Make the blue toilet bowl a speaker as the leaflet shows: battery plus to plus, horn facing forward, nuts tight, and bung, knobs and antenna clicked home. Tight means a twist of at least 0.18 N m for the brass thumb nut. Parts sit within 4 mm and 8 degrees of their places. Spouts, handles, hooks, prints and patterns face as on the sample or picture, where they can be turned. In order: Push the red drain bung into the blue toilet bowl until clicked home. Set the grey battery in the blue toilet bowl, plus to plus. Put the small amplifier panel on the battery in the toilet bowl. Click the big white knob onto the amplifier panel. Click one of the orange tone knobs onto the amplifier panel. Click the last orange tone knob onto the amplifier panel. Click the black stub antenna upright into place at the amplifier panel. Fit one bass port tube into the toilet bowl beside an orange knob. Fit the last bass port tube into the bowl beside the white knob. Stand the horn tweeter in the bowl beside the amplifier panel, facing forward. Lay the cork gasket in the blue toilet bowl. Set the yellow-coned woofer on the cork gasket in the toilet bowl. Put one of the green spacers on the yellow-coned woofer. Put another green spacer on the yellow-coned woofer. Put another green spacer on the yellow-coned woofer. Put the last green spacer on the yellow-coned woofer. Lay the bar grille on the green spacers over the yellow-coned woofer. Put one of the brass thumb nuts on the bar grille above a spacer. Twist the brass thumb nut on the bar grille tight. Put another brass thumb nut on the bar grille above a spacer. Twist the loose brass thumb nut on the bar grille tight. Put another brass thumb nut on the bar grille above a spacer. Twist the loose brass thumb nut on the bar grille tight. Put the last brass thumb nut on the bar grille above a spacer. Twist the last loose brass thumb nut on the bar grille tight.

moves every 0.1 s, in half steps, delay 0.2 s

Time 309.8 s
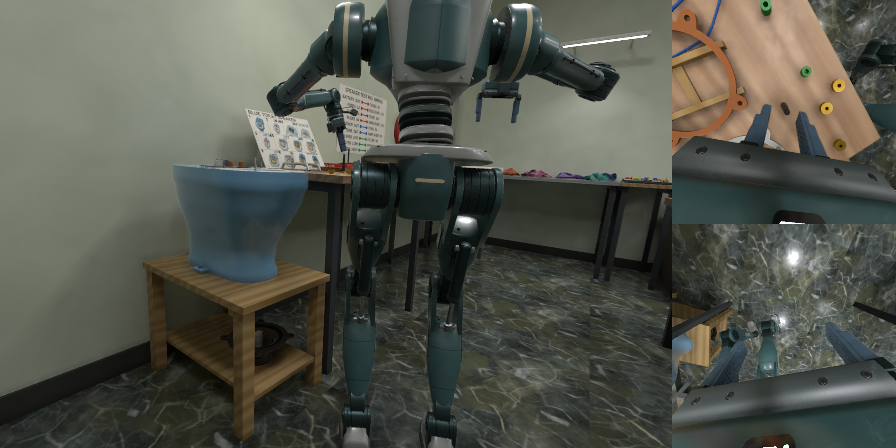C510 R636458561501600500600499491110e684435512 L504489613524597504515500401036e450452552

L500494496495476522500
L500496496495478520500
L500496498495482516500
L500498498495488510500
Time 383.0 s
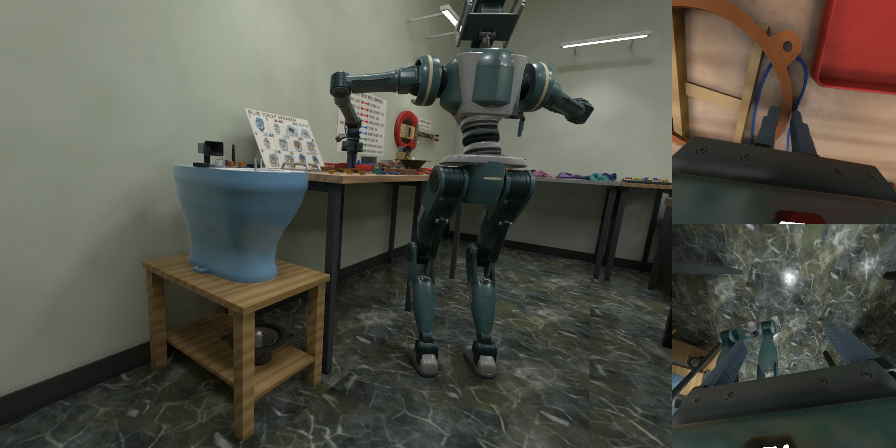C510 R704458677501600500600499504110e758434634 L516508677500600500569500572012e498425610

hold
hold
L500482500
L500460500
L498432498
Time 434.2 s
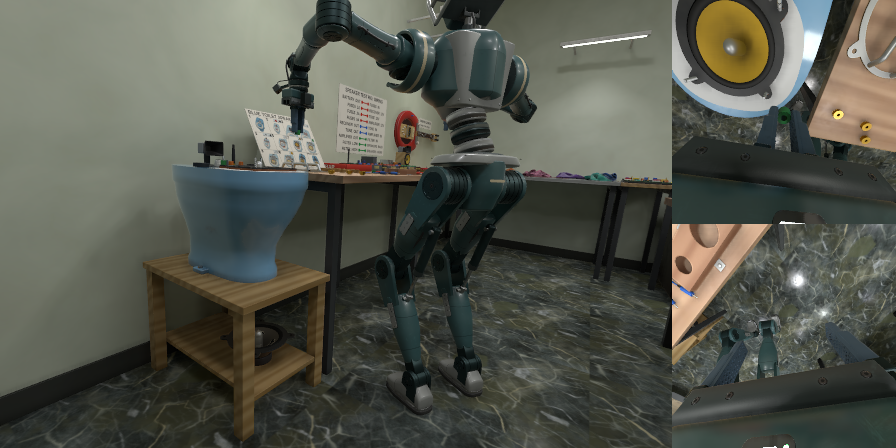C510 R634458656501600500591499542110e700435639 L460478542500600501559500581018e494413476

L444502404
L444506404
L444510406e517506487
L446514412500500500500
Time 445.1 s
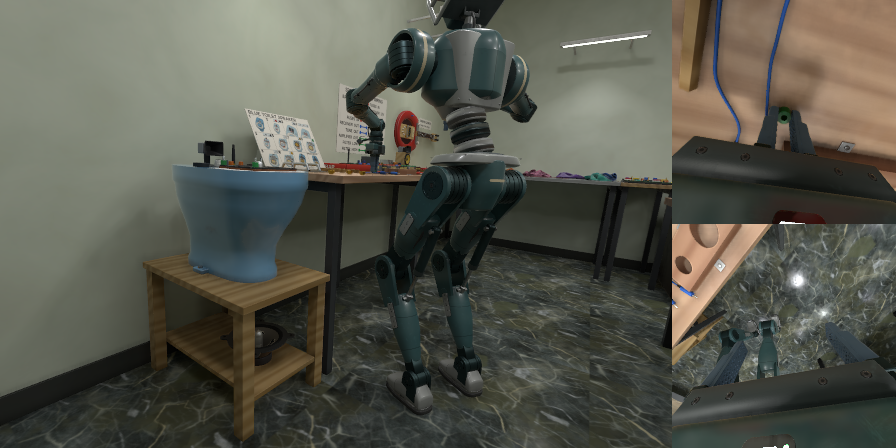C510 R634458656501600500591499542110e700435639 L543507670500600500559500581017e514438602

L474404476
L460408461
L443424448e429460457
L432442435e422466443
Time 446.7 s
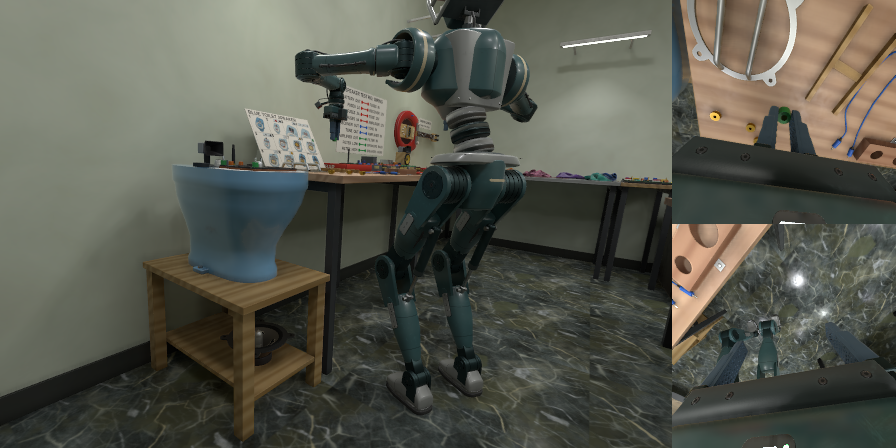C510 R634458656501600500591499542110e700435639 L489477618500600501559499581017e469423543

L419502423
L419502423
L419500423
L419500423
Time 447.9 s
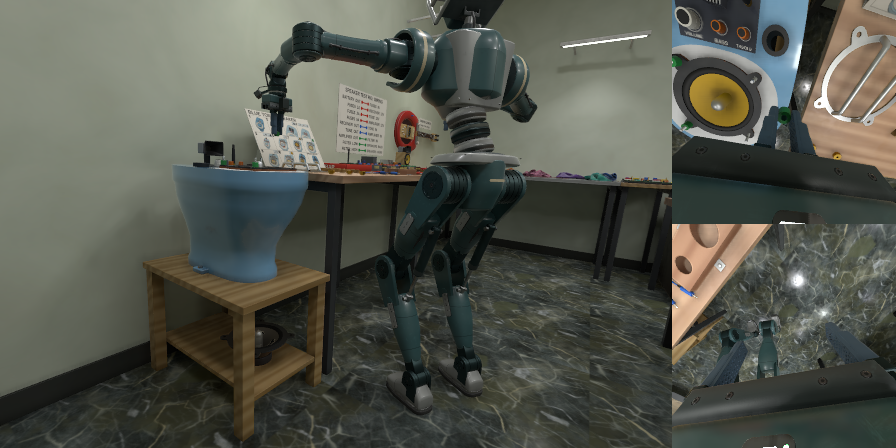C510 R634458656501600500591499542110e700435639 L437479568500600501559499581017e474420503

L477538478
L494538494
L500536500
L502534500
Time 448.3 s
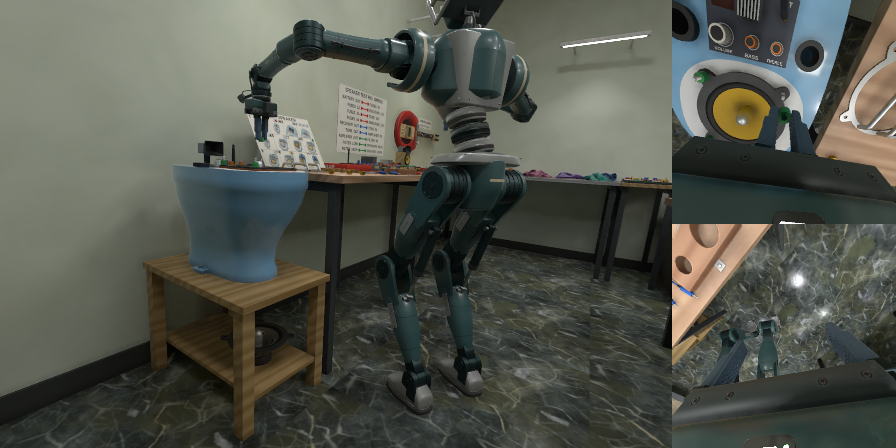C510 R634458656501600500591499542110e700435639 L429487560500600501559500581017e475420502

L502520500
L500506502
hold
hold
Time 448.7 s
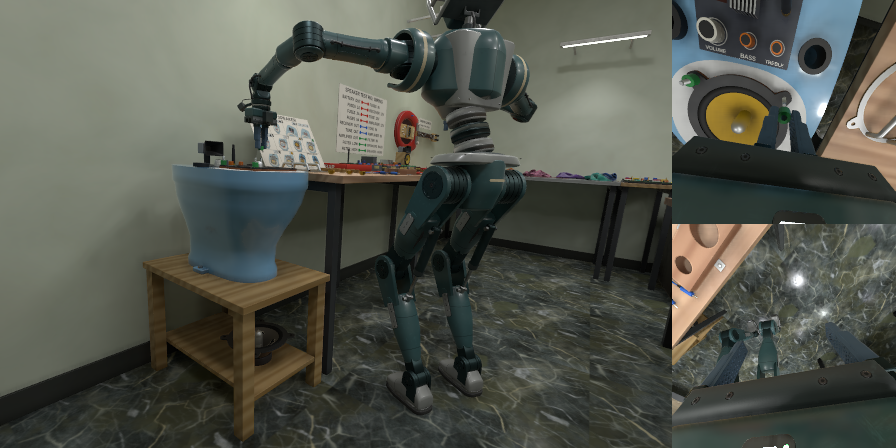C510 R634458656501600500591499542110e700435639 L429492560500600501559500581017e474420503

hold
L502514500
L502526500
L502530500
L502528500
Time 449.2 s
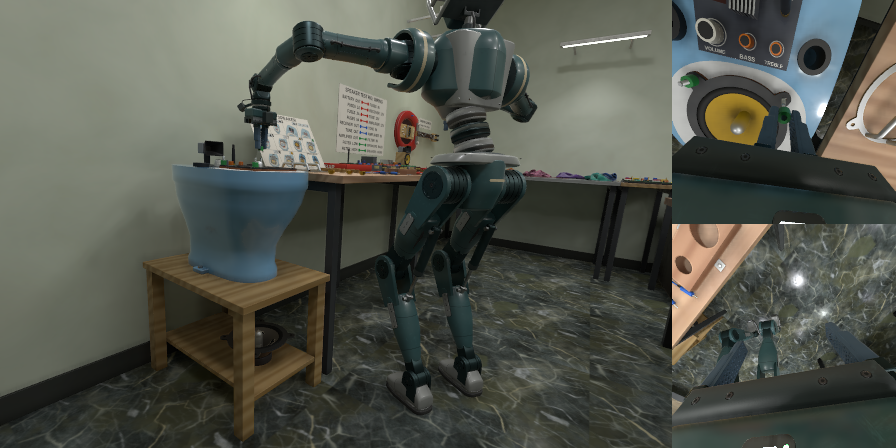C510 R634458656501600500591499542110e700435639 L429494560500600500559500581017e474421504

L500526498
L500524498
L500526500
L500528500
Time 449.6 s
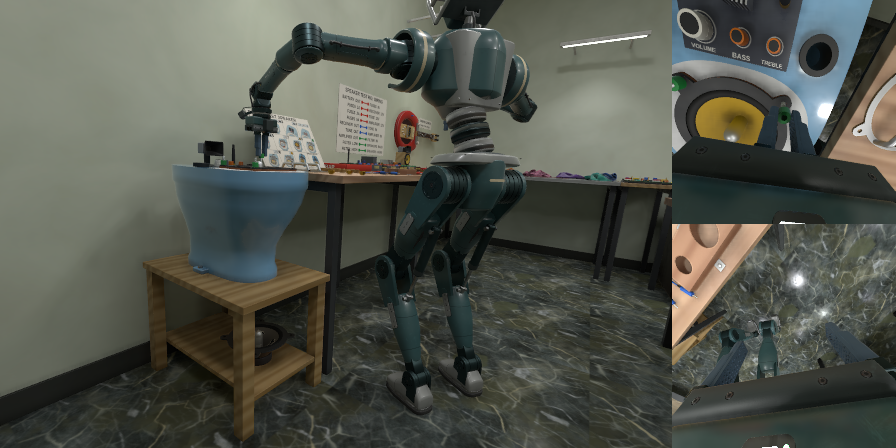C510 R634458656501600500591499542110e700435639 L429500560500600501559500581017e474421505

L500524502
L500518500
L500510500
hold
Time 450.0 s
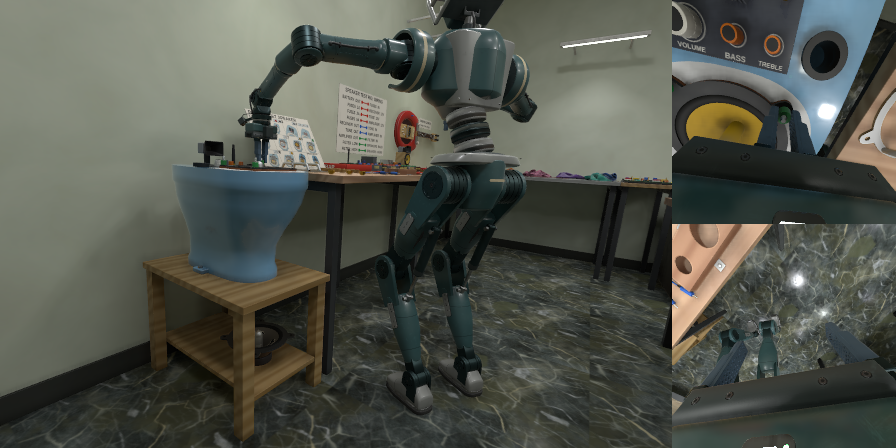C510 R634458656501600500591499542110e700435639 L429505560500600500559500581017e473422506

hold
L500500500
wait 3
L500502500500500500513
hold
hold
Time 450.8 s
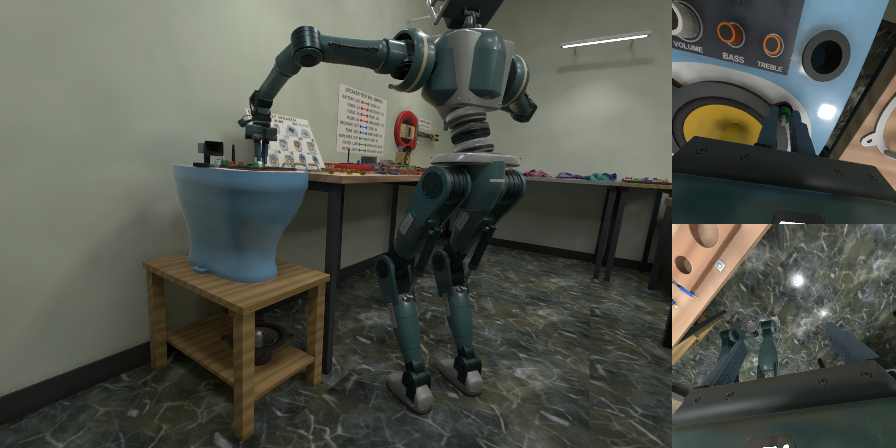C510 R634458656501600500591499542110e700435639 L429505560500600500559500581017e473422506

hold
hold
hold
L500482500
L500462502
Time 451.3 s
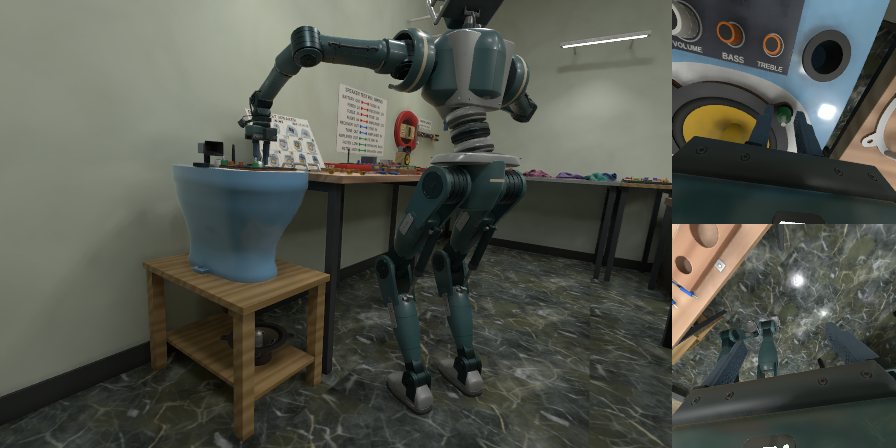C510 R634458656501600500591499542110e700435639 L429506560500600500559500581030e473422506

L504444506500504500500
L509440517498508498507
L523450546500514500500
L539464575500520500500
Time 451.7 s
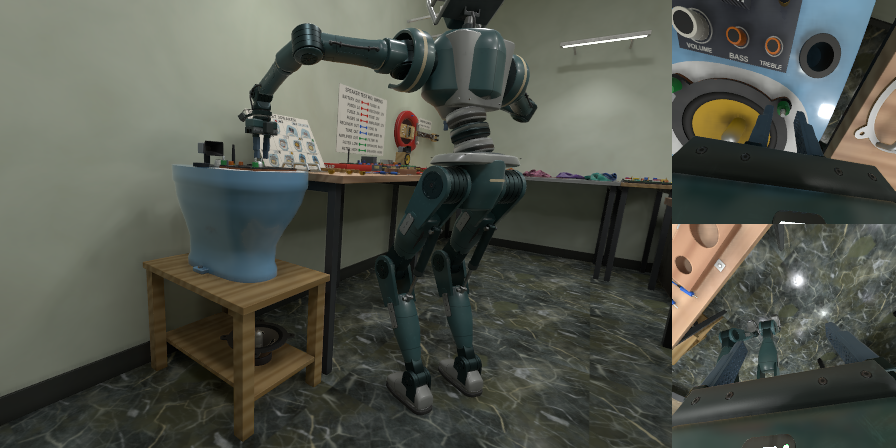C510 R634458656501600500591499542110e700435639 L430497561500600501561500579030e474421504

L548478591500522500500
L550488595500522500500
L550494597500522500500
L552498598500522498500
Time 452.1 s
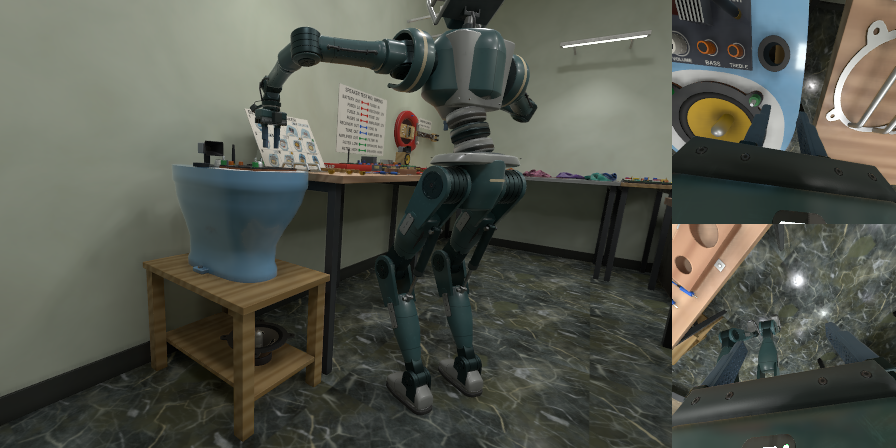C510 R634458656501600500591499542110e700435639 L438490577500600500571500570037e471423513

L552498598500522498500
L550500595500522500500e493512576
L548500591500520500500e497510576
L546500587500518500500e501510574
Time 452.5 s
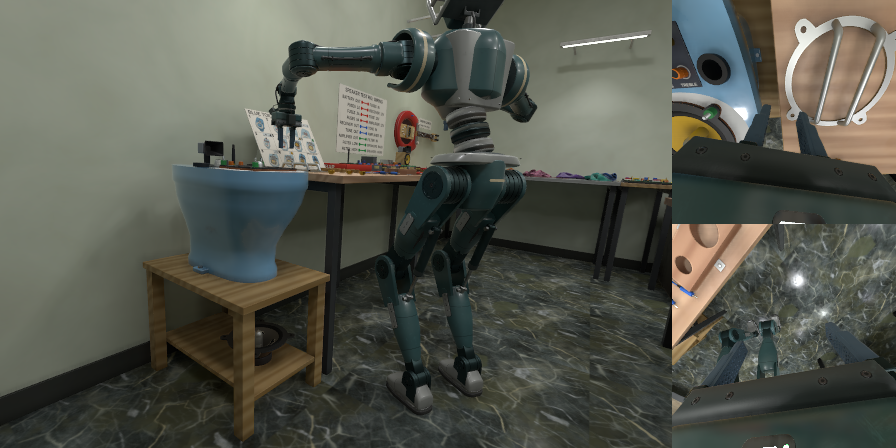C510 R634458656501600500591499542110e700435639 L449489599501600500582499557037e468427529

L538500569500514500500e502504562
L525500546500510500500e503500540
L511500523e503502518
L504500506e502504504
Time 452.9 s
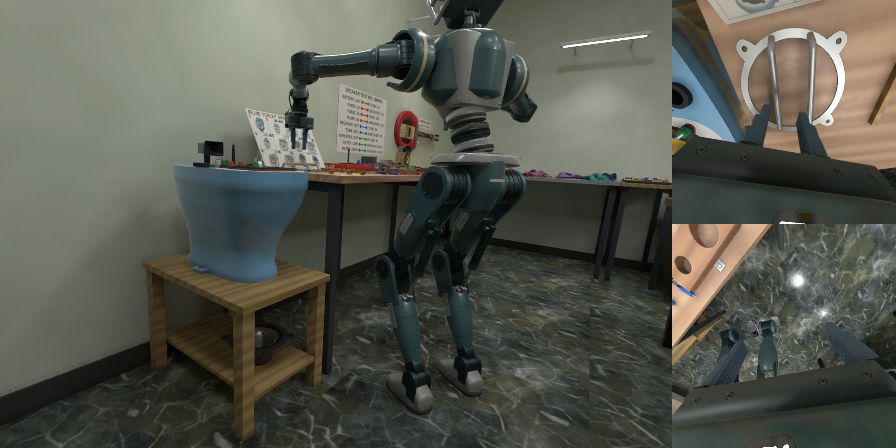C510 R634459656501600500591499542110e700435639 L458489615500600500588500547037e469428542

Le500502498
hold
hold
hold
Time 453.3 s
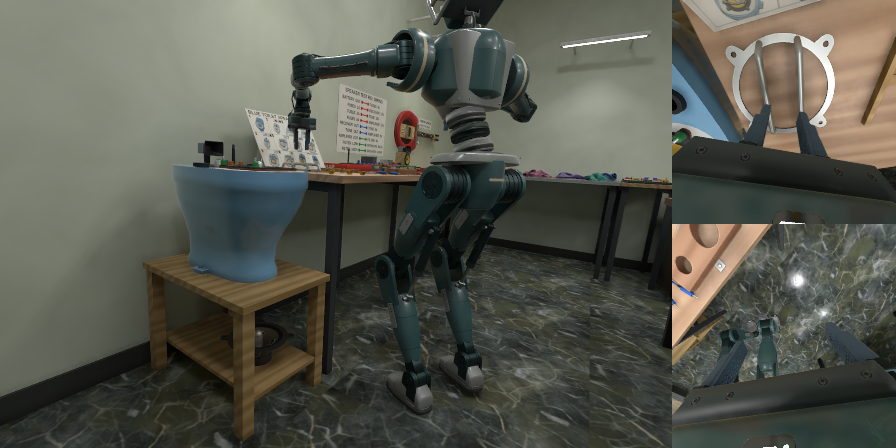C510 R634458656501600500591499542110e700435639 L459489617500600500589500546037e469428543

B503496493
B509489482
B515481469
B519475459
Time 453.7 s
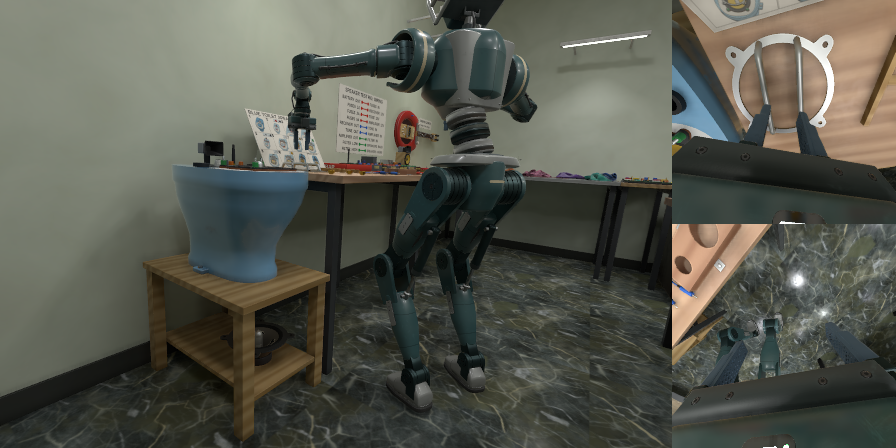C510 R636458656501600501591499541110e703435639 L460489619501600500590499545037e470428548

B522470450
B524467445
B525466443
B525467445
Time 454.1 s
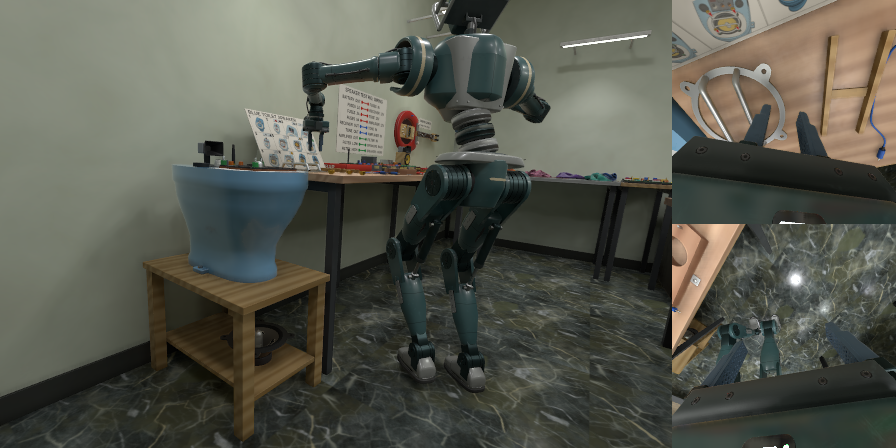C510 R657458664501600500596499529110e723435637 L478489650501600500595499533037e479428581

B523470450
B519475458
B514481468
B509488480
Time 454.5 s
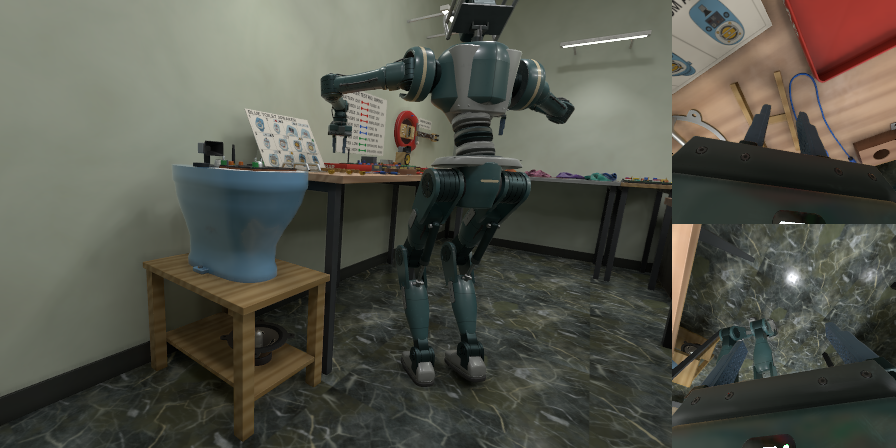C510 R684458669500600500599500513110e743435632 L505489684500600499599500517037e494428613

B505495491
B507496489
B516490475
B527482457
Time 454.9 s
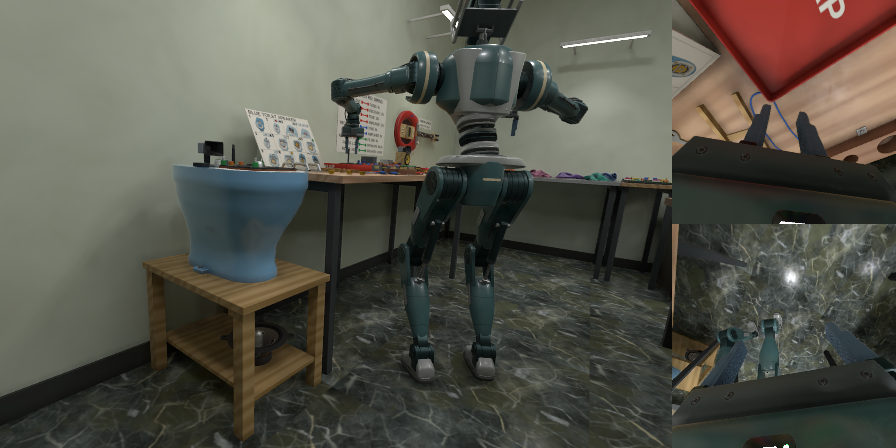C510 R693458670500600500600500508110e749435630 L516489694500600499599500512037e499428623

B536476444
B541473436
B542472434
B540473437
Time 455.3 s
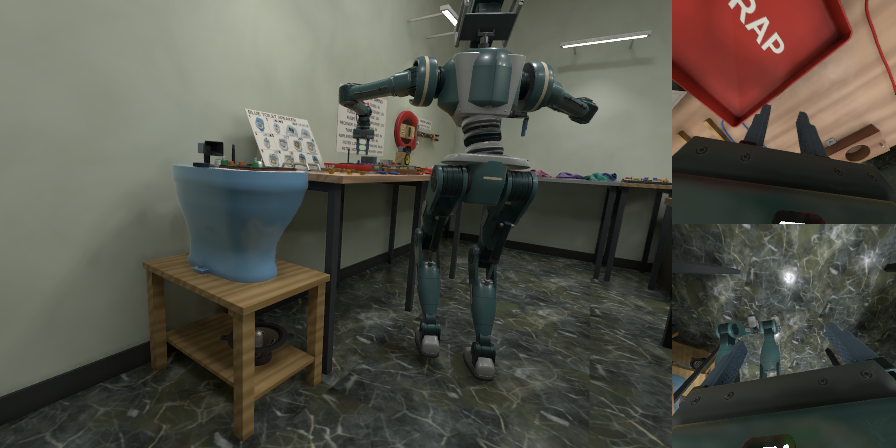C510 R712458672501600500600499494110e765435624 L540489720501600500600499498037e517428656

B535476445
B527482457
B516490474
hold
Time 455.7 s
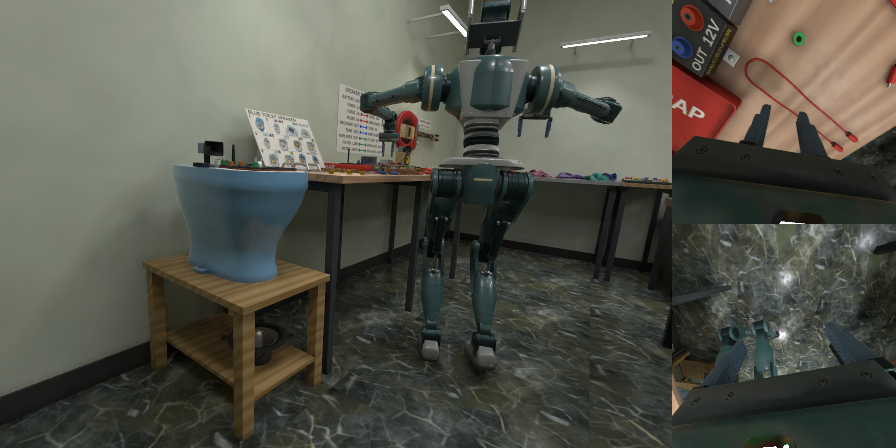C510 R738459672500600500597500477110e780435616 L577489750500600499598500480037e541428689

hold
hold
hold
hold
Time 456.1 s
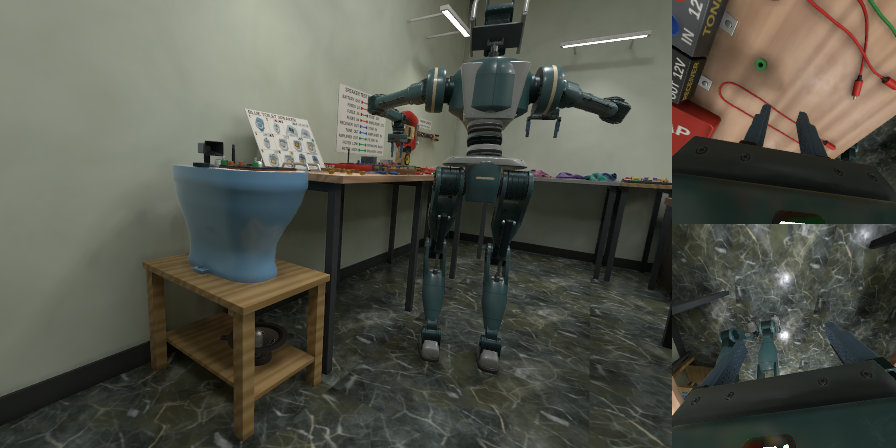C510 R742458671501600500597499474110e781435615 L583489754500600500597500478037e543428691

hold
hold
L496494506500496500500
L491486513500490500500
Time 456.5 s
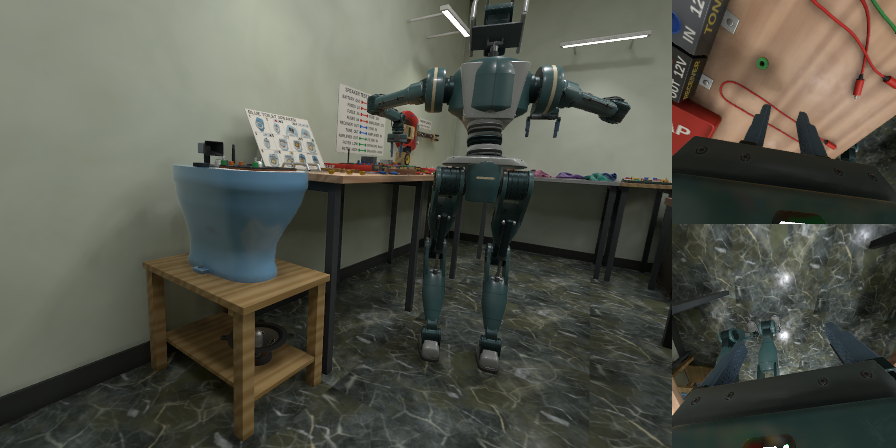C510 R742458671501600500597499474110e781435615 L583489754500600499597500478037e543428691

L484488525500484500500
L478494535500478500500
L478498537500476500500
L480500533500478500500
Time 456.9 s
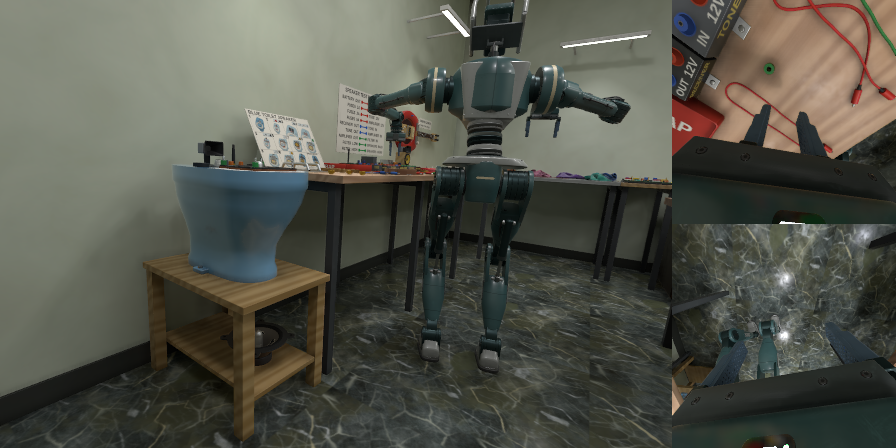C510 R742458671501600500597499474110e781435615 L579487760501600499600499491037e545428693

L478506535500478502500
L476512536502474502500
L482522527502476500500
L489528515500482500500
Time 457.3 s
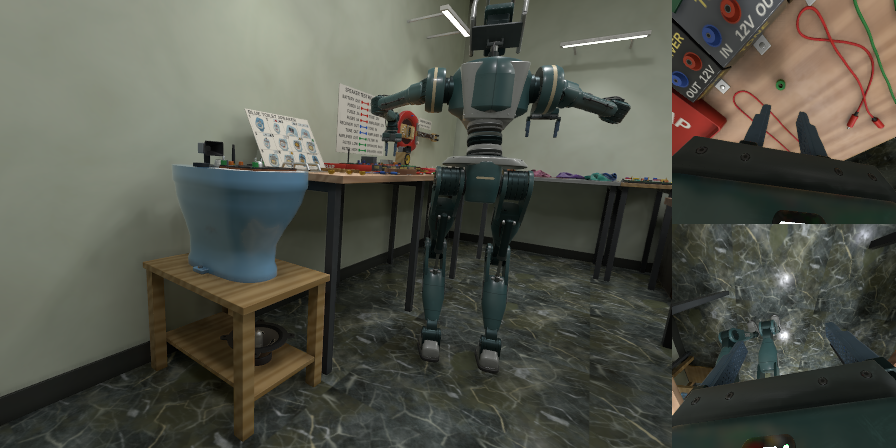C510 R742458671501600500597499474110e781435615 L575488767500600499600500507037e550429697

L495534508500490500500
L500536502
L500534500
L500528500
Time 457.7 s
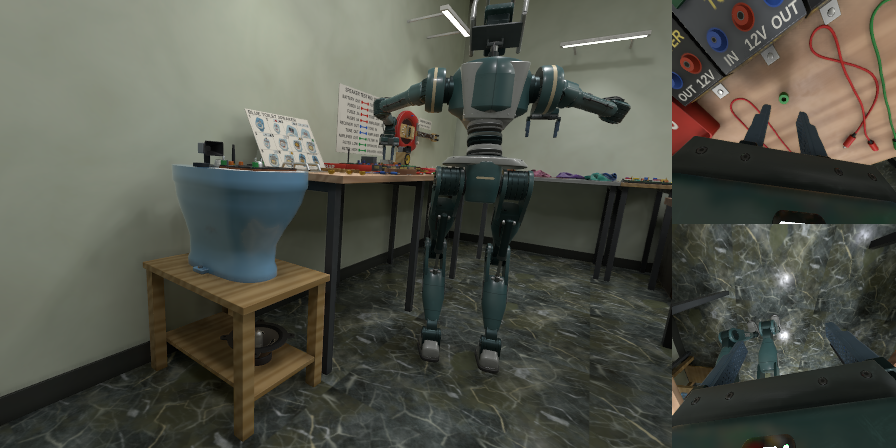C510 R742458671501600500597499474110e781435615 L574495769500600499599500515037e552432698

L500516500
hold
hold
hold
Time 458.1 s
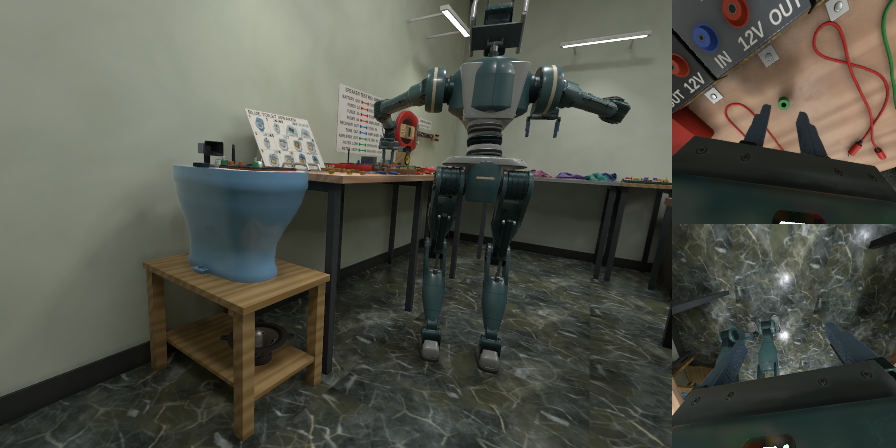C510 R742458671501600500597499474110e781435615 L574499769500600500599500515037e553433698

hold
hold
hold
L498502498
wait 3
L500514498
L500528498500500500493
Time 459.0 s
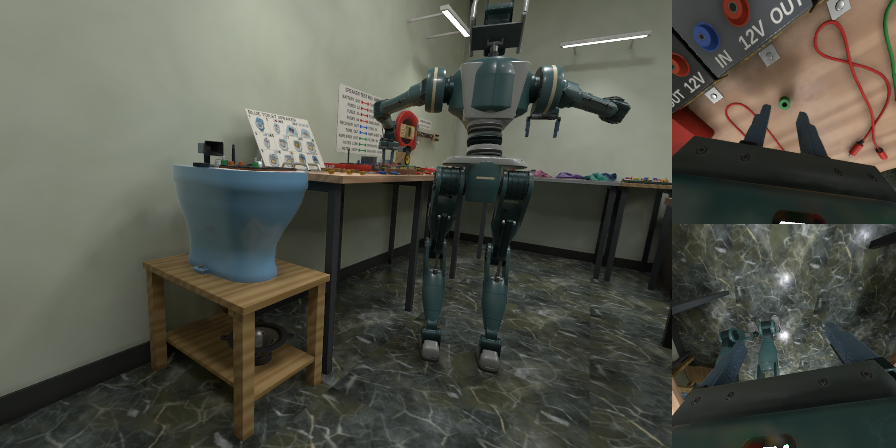C510 R742458671501600500597499474110e781435615 L573499768500600500599500515037e552433698

L500540498
L502542498
L500536498
L500526500
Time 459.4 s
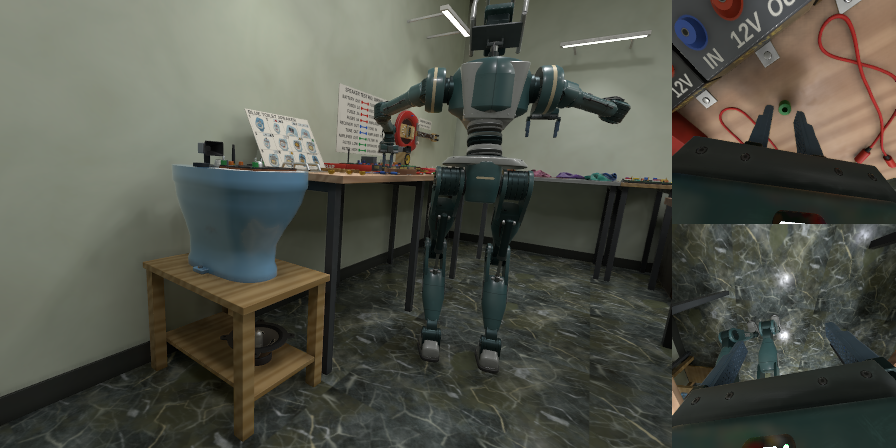C510 R742458671501600500597499474110e781435615 L574507768500600499599500515030e553437698

L500514500
hold
L500500500
L500500500500500500470
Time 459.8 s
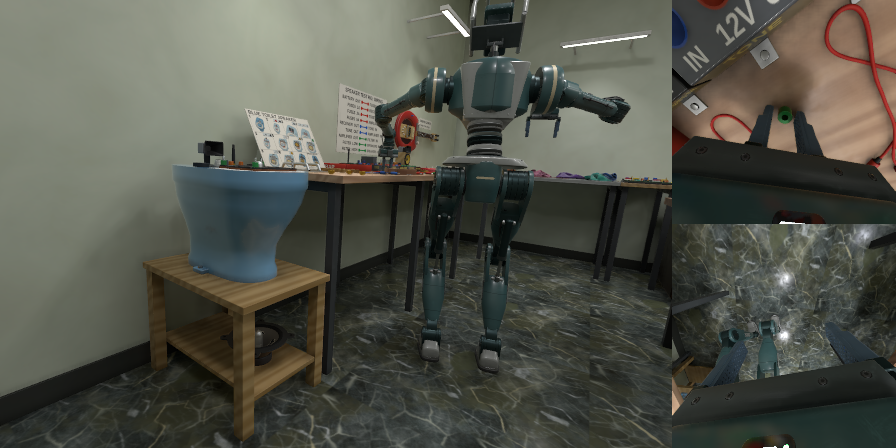C510 R742458671501600500597499474110e781435615 L574510768500600500599500515030e554438698

hold
hold
hold
hold
hold
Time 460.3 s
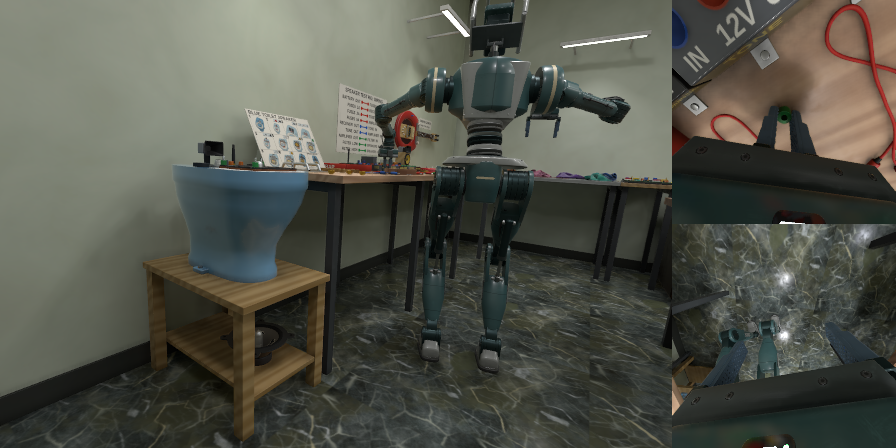C510 R742458671501600500597499474110e781435615 L574510768500600500599500515018e554438698

L500482500e494484500
L500458498
L494430494500502500500
L487414483500504500500
L476410462500504500500
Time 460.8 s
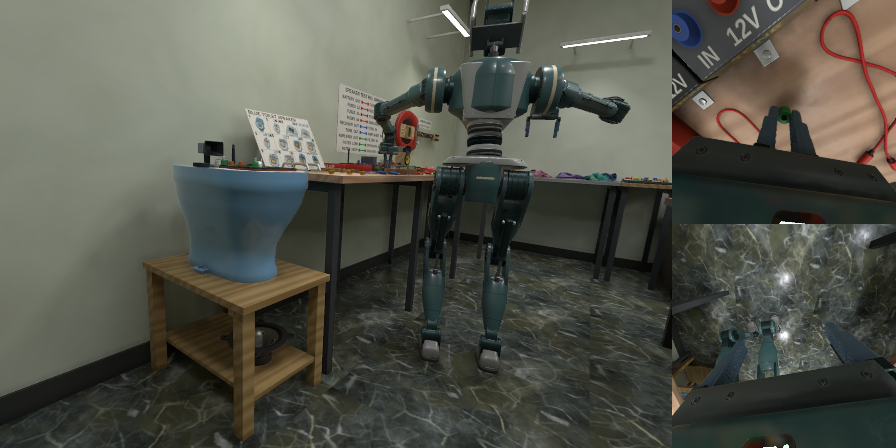C510 R742458671501600500597499474110e781435615 L573502767500600500599500515018e551434697

L466418444500504500500
L455438427500506500500
L449458415498506500500
L448476410498504500500
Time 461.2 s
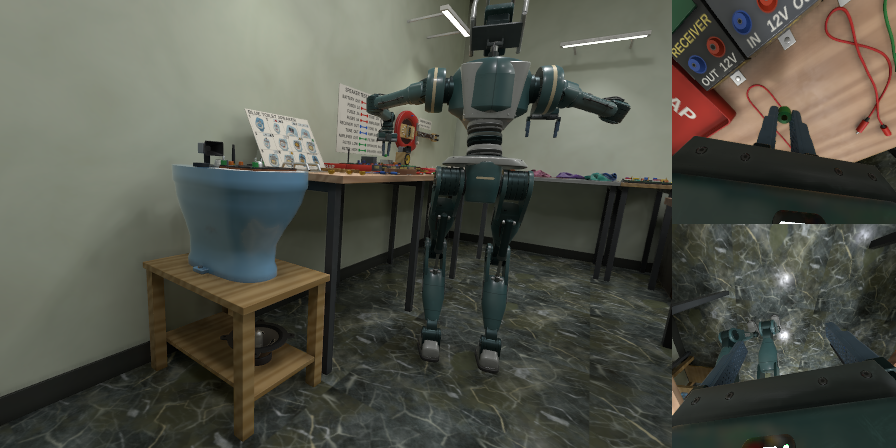C510 R742458671501600500597499474110e781435615 L565484754500600501599500510018e538427687

L449488417498504500500
L458496433
L473500452498502500500
L485502477500502500500
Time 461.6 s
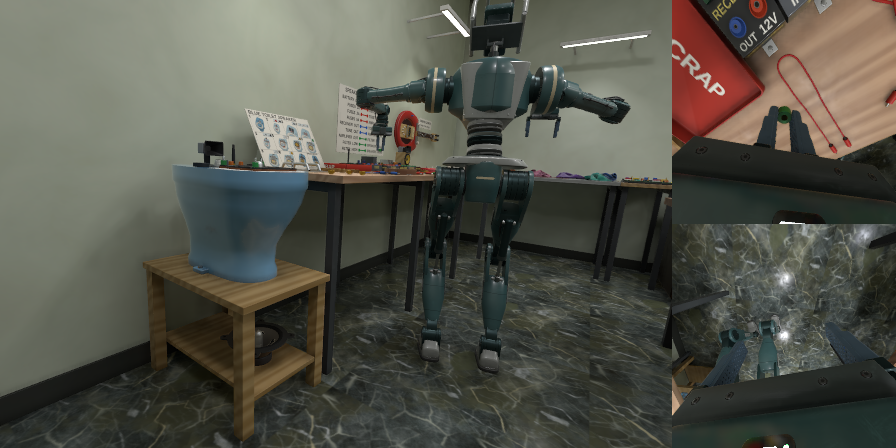C510 R742458671501600500597499474110e781435615 L556481739500600500600500508018e527423670

hold
hold
hold
hold
B499501501
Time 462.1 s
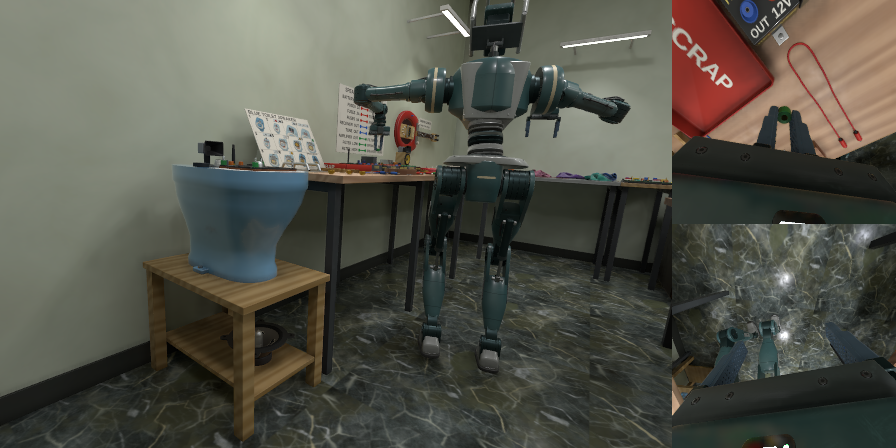C510 R742458671501600500597499474110e781435615 L554482736500600500600500507018e525422667

B494504509
B486509524
B475514540
B466519554
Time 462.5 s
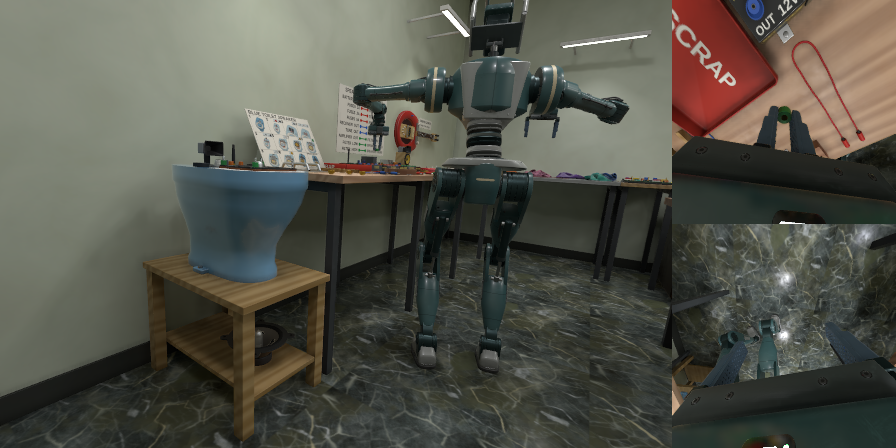C510 R738459672500600500597500477110e779435617 L548482731499600500599501510018e521423662

B460523563
B458524568
B458524568
B460522564
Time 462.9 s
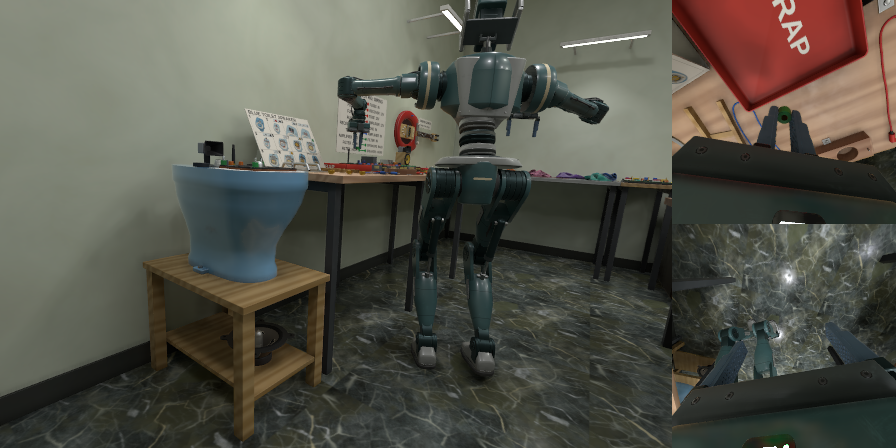C510 R708458674501600500600499497110e762435627 L510482692500600500595500531018e500422624

B466520555
B474515542
B484509527
L504500502 B493504512
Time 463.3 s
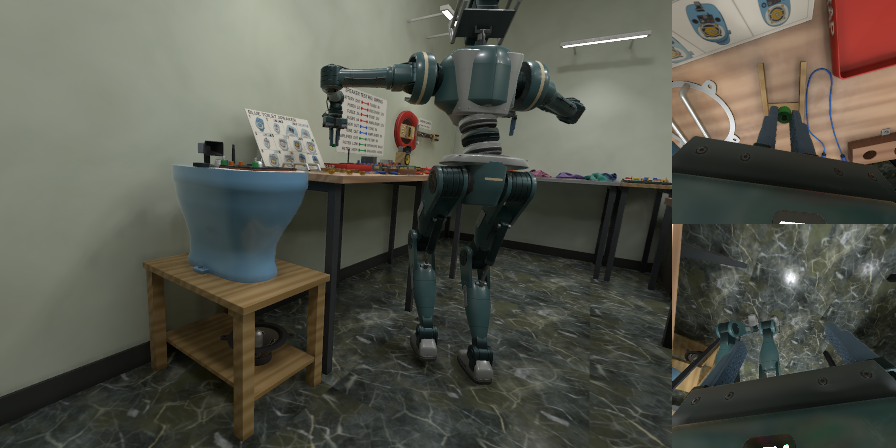C510 R688458671501600500599499512110e745435634 L489482661500600501590500544018e488422587

B497504508
B494510516
B489517529
B483523540
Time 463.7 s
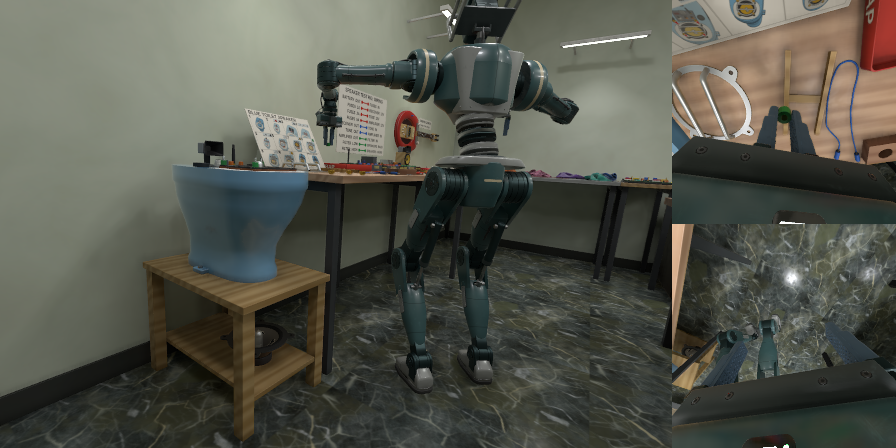C510 R680459671500600500599500517110e740435635 L483481651499600500588501548018e485423578

B479528548
B476531554
B475533557
B475533558
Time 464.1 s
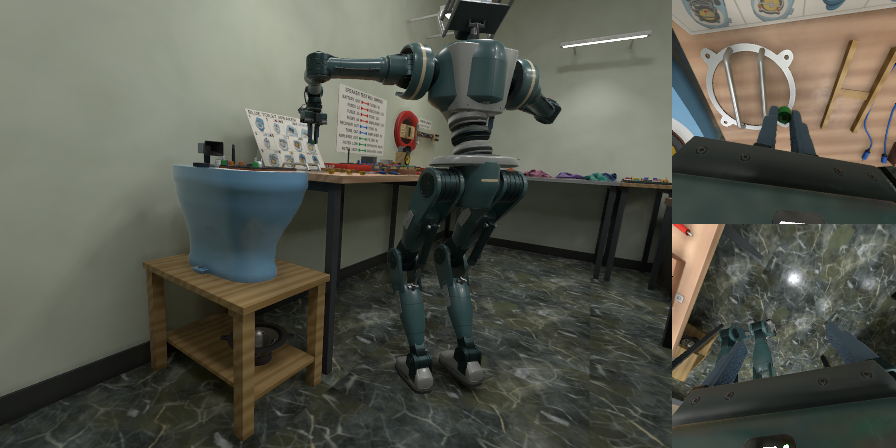C510 R658458668501600500596499529110e721435641 L465482623500600500581500559018e476422549

B476531556
B478528551
B482525543
B486520534
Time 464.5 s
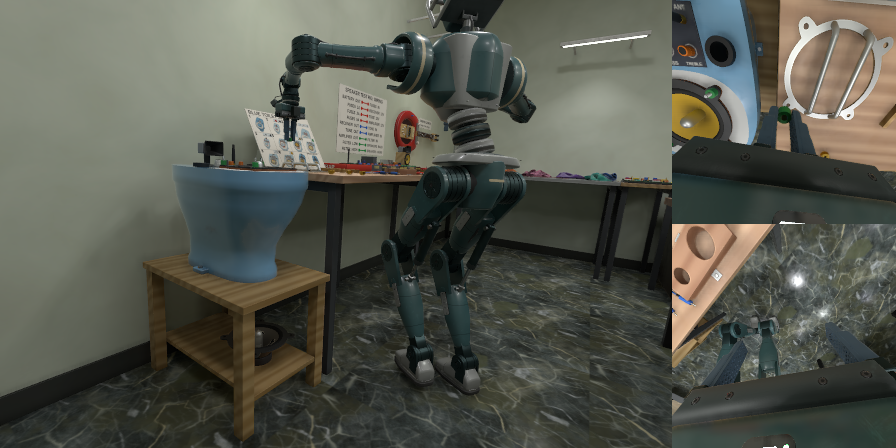C510 R630458660501600500589499545110e697435644 L447482583500600500570500572018e471422512

B490513523
B495506512
hold
hold
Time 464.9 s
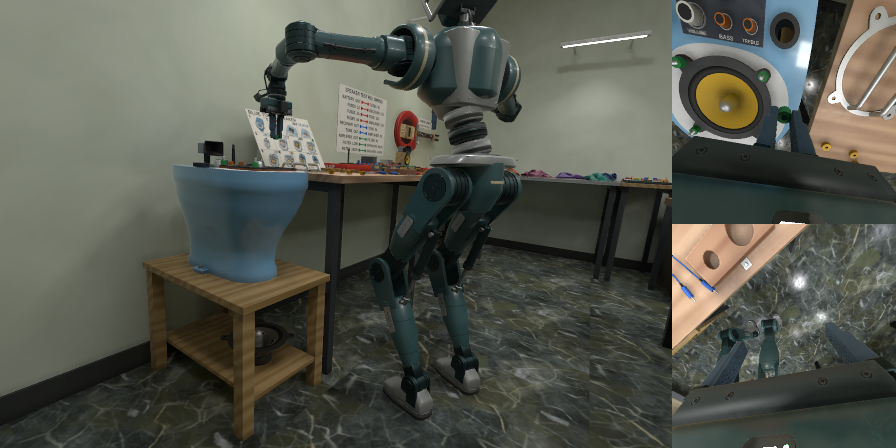C510 R618458654501600501586499551110e686435644 L441482564500600501564500577018e471422495

hold
hold
L507488490
L515478481500498500500
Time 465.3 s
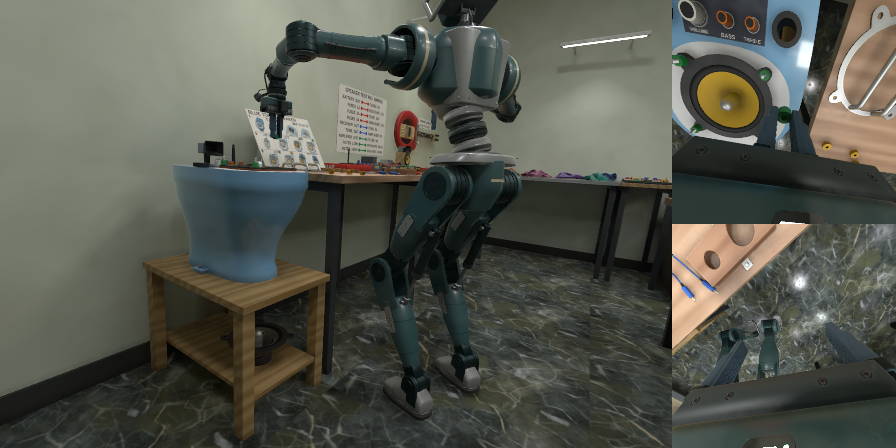C510 R618458655501600500586499551110e686435644 L442482565500600500564500577018e471422496

L531478458
L542486439500496500500
L544494437500496500500
L540500442500496498500
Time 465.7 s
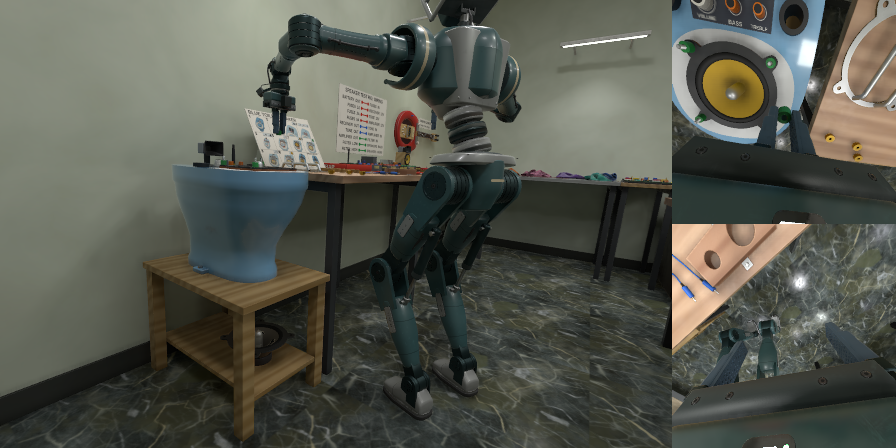C510 R618458655501600500586499551110e686435644 L448478556499600500563500578018e475420486

L542506439500496498500
L546512433500496500500
L542526441500496500500
L529540460e530490468
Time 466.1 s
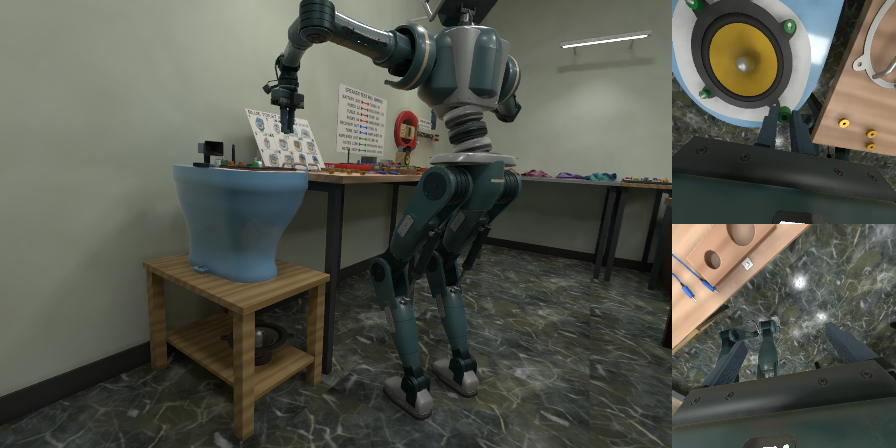C510 R618458655501600500586499551110e686435644 L457479542499600501560500580018e484414473

L515544479e511500491
L504540494e498504502
L500536500500498500500
L498532500
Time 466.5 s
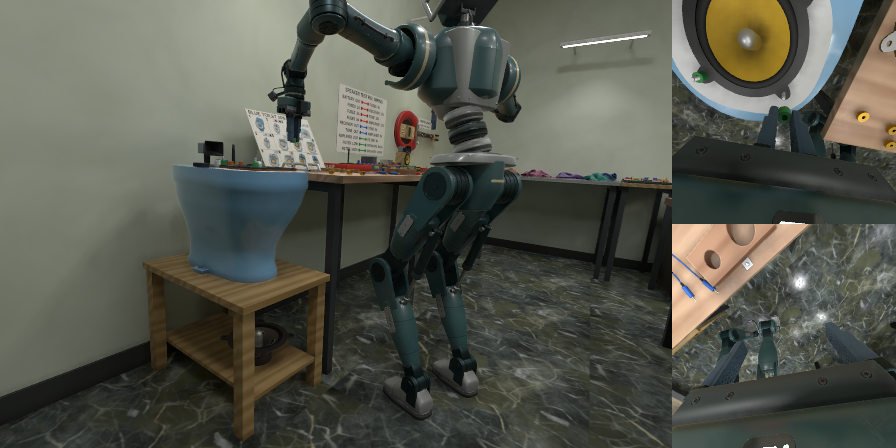C510 R618458655501600500586499551110e686435644 L461487537500600500560500580018e488413469

L500520500
hold
hold
hold
